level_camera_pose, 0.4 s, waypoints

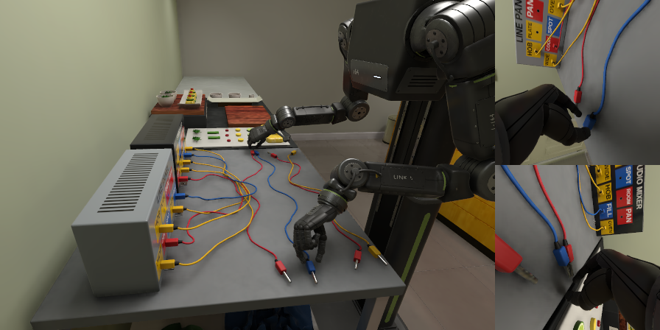R 38 444 1104, -20 82 54, -94 0 -35, 8, tips 13 25 104, 13 54 105, 5 36 62, -8 34 55, -18 33 50. L 148 432 436, 6 82 -57, 100 0 10, 11, tips 13 -23 105, 13 -56 106, 6 -36 62, -8 -34 56, -18 -33 50. Base. Camera 460, 1 44 90, 100 -2 0
R510611526480582554406500465008t500500500i500500500m500500500r500500500l500500500 L537608359506582443600500510011t500500500i500500500m500500500r500500500l500500500 B500500500

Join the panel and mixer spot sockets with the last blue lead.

R513612511480582554406500465008 L537611359506582443600500510011
